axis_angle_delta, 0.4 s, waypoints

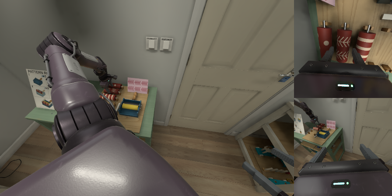R 406 -94 344, 31 85 -42, 94 -35 -2, 110. L 267 763 79, 14 12 -98, -74 -65 -19, 60. Base. Camera 103 63 689, 41 52 -75, 78 -63 0

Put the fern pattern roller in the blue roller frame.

right position: 0.0 0.0 0.0; rotation: 0.34 -0.93 0.09 0.1
left position: 0.6 0.5 -3.4; rotation: 0.52 -0.82 -0.24 0.9; gripper: 5.4
base: 0.0 0.0 0.0
